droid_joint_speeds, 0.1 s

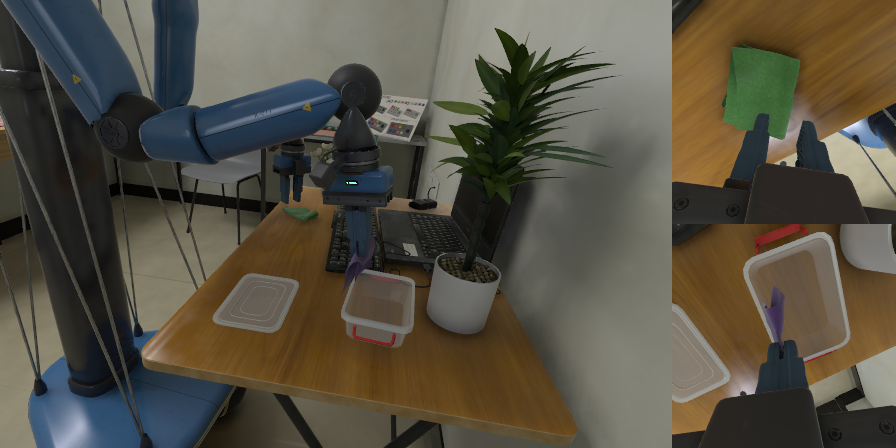R joints -10 23 87 -1 -101 -73, 595 -132 883, 16 0 -99, 98 -14 15, 2. L joints 13 -15 119 0 -103 -51, 333 272 803, 0 0 -100, -62 -78 0, 28. Torso joints 684. Base. Camera 652 -623 1116, -18 91 -38, 97 23 9

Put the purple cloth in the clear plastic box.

[0.10, 0.10, -0.27, 0.00, 0.22, -0.38, 1.00, 0.00, 0.00, 0.00, 0.00, 0.00, 0.00, 0.70, 0.000, 0.000, 0.000, 0.00]
